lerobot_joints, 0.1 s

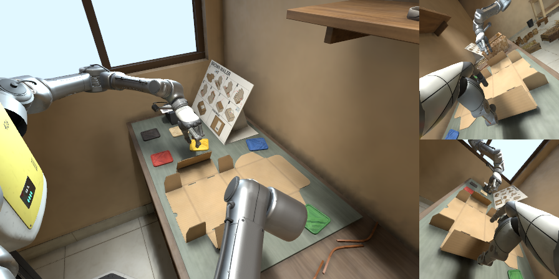R joints 47 66 -48 112 108 -48 -40, 588 -186 146, 5 25 -97, 17 95 26, 61, tips 10 -1 134, 16 104 135, 7 47 80, -11 43 71. L joints 48 65 -51 112 107 -45 -39, 589 164 139, 5 -28 -96, -17 95 -28, 32, tips 14 -18 123, 16 -84 124, 7 -47 80, -11 -43 71. Torso joints 727. Base. Camera 362 -557 690, 31 76 -58, 91 -42 -6
{"right_j1.pos": 47.1, "right_j2.pos": 66.3, "right_j3.pos": -47.9, "right_j4.pos": 112.0, "right_j5.pos": 108.3, "right_j6.pos": -48.0, "right_j7.pos": -39.6, "right_grip.pos": 58, "right_thumb_x.pos": 10.1, "right_thumb_y.pos": -1.4, "right_thumb_z.pos": 133.6, "right_index_x.pos": 16.2, "right_index_y.pos": 103.9, "right_index_z.pos": 135.2, "right_middle_x.pos": 6.7, "right_middle_y.pos": 46.9, "right_middle_z.pos": 80.4, "right_ring_x.pos": -10.6, "right_ring_y.pos": 43.5, "right_ring_z.pos": 71.4, "left_j1.pos": 48.4, "left_j2.pos": 64.6, "left_j3.pos": -50.7, "left_j4.pos": 112.4, "left_j5.pos": 107.1, "left_j6.pos": -45.1, "left_j7.pos": -38.5, "left_grip.pos": 30, "left_thumb_x.pos": 14.2, "left_thumb_y.pos": -17.6, "left_thumb_z.pos": 122.9, "left_index_x.pos": 16.3, "left_index_y.pos": -83.8, "left_index_z.pos": 124.5, "left_middle_x.pos": 6.9, "left_middle_y.pos": -46.9, "left_middle_z.pos": 80.3, "left_ring_x.pos": -10.7, "left_ring_y.pos": -43.2, "left_ring_z.pos": 71.1, "t1.pos": 727.2, "forward.pos": 0.0, "left.pos": 0.0, "turn_left.pos": 0.0}

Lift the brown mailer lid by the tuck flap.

{"right_j1.pos": 47.0, "right_j2.pos": 66.2, "right_j3.pos": -47.8, "right_j4.pos": 112.0, "right_j5.pos": 108.4, "right_j6.pos": -48.0, "right_j7.pos": -39.8, "right_grip.pos": 59, "right_thumb_x.pos": 10.1, "right_thumb_y.pos": -2.2, "right_thumb_z.pos": 133.1, "right_index_x.pos": 15.9, "right_index_y.pos": 104.2, "right_index_z.pos": 135.3, "right_middle_x.pos": 6.6, "right_middle_y.pos": 47.5, "right_middle_z.pos": 80.2, "right_ring_x.pos": -10.6, "right_ring_y.pos": 43.5, "right_ring_z.pos": 71.8, "left_j1.pos": 49.4, "left_j2.pos": 64.9, "left_j3.pos": -51.0, "left_j4.pos": 113.0, "left_j5.pos": 106.5, "left_j6.pos": -45.6, "left_j7.pos": -37.0, "left_grip.pos": 31, "left_thumb_x.pos": 13.9, "left_thumb_y.pos": -17.6, "left_thumb_z.pos": 122.9, "left_index_x.pos": 16.4, "left_index_y.pos": -83.8, "left_index_z.pos": 124.5, "left_middle_x.pos": 6.9, "left_middle_y.pos": -47.0, "left_middle_z.pos": 80.4, "left_ring_x.pos": -10.8, "left_ring_y.pos": -43.1, "left_ring_z.pos": 70.9, "t1.pos": 727.1, "forward.pos": 0.0, "left.pos": 0.0, "turn_left.pos": 0.0}
